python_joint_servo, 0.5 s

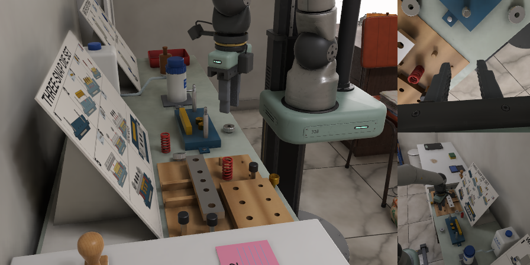R joints 60 9 11 118 -2 54 83, 302 -309 92, 0 0 -100, -76 65 0, 33. Torso joints 406. Camera 1103 -512 421, -89 15 -43, 17 98 -1
arm.servo_j([1.040, 0.149, 0.186, 2.059, -0.035, 0.935, 1.440])
arm.gripper.move(0.033)
torso.move(0.406)

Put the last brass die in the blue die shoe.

arm.servo_j([0.992, 0.243, 0.336, 1.946, -0.089, 0.964, 1.273])
